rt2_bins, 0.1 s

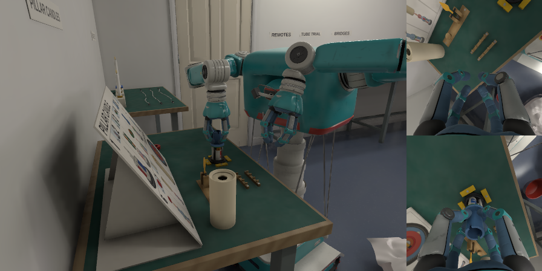R 475 50 80, 0 1 -100, 3 100 1, 18, tips 0 -15 121, 16 0 122, 0 17 122, -16 0 122. L 448 257 129, 37 -2 -93, -35 -93 -12, 23, tips 0 19 123, 19 0 123, 0 -18 123, -19 0 123. Camera 941 646 366, -54 -77 -34, -82 58 -3

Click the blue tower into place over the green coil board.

0 128 128 127 128 128 128 247 128 128 128 128 128 128 128 128 128 128 128 128 128 128 128 128 128 128 208 128 128 128 128 128 128 128 128 128 128 128 128
